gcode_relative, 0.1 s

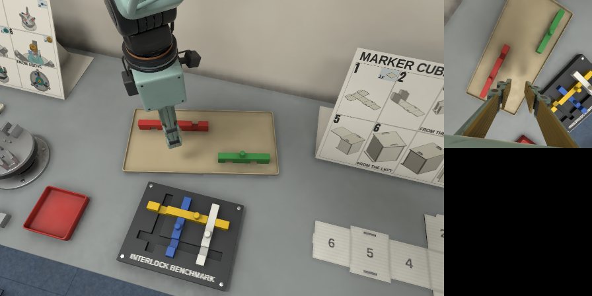R 847 353 111, -2 -1 -100, -97 -24 2, 38. Base. Camera 469 284 688, 49 -8 -87, -10 -99 3

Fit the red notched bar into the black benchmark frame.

G91 G1 X18.5 Y5.6 Z-2.0 A-0.1 B0.0 C-4.3 S37.9
